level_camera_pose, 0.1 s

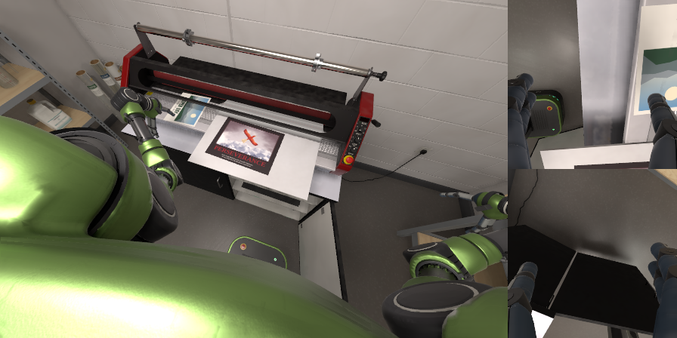R 799 666 164, 8 100 4, 25 2 -97, 126, tips 0 -75 146, 12 74 147, -12 74 147. L -468 667 622, -3 100 9, 43 -7 90, 126, tips 0 75 145, 12 -74 147, -12 -74 147. Camera 1752, 0 88 47, 100 0 0
R700667291508600504525502403126t500500500i500500500m500500500 L383667406497600509543493590126t500500500i500500500m500500500

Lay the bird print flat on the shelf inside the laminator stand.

R700666291t500501500i500499500m500499500 Lt500499500i500501500m500501500
